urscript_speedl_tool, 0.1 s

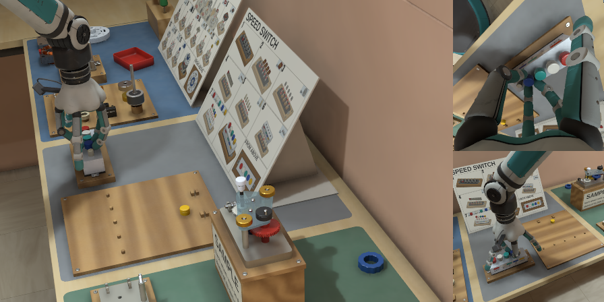R -348 770 1403, 0 100 0, 96 0 28, 19, tips 0 -17 146, 99 -33 140, 11 15 147, -11 14 147, -91 -29 145. Camera 1642, -3 50 87, 100 6 0

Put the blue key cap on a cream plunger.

speedl(in_tool([0.003, 0.004, -0.020, 0.00, 0.00, 0.00]), a=5)
rq_move(211)
set_thumb([0.000, -0.044, 0.002])
set_index([0.011, -0.008, -0.015])
set_middle([0.024, 0.022, -0.001])
set_ring([-0.023, 0.022, -0.001])
set_little([-0.036, -0.011, -0.021])
